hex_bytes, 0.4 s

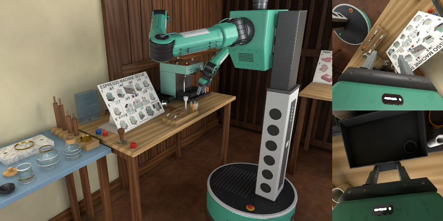R 244 561 1863, -30 93 22, 64 2 77, 49. L -36 224 1461, -1 100 0, -99 -1 16, 61. Base. Camera 628, -1 35 94, 100 2 0

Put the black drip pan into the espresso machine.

83A80B8267CC8117ECA4280080080080080080070F800800800
